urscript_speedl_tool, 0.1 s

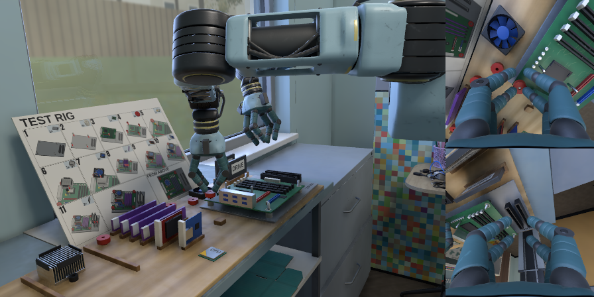R 114 208 1042, 20 93 -31, 84 0 55, 23, tips 19 -20 131, 19 19 131, -19 19 131, -19 -19 131. L -45 277 849, 0 100 6, 100 0 -4, 11, tips 18 13 131, 19 -13 131, -19 -12 131, -19 13 131. Base. Camera 342, -1 22 98, 100 5 0

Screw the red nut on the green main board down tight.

speedl(in_tool([0.000, 0.000, 0.000, 0.00, 0.00, 0.00]), a=5) # right
rq_move(202) # right
set_thumb([0.000, 0.000, 0.000]) # right
set_index([0.000, 0.000, 0.000]) # right
set_middle([0.000, 0.000, 0.000]) # right
set_ring([0.000, 0.000, 0.000]) # right
speedl(in_tool([0.002, -0.002, -0.025, 0.00, 0.00, 0.00]), a=5) # left
rq_move(223) # left
set_thumb([0.000, 0.014, -0.003]) # left
set_index([0.000, -0.010, 0.000]) # left
set_middle([0.000, -0.015, 0.000]) # left
set_ring([0.000, 0.016, 0.000]) # left
set_base([0.000, 0.000, 0.00])
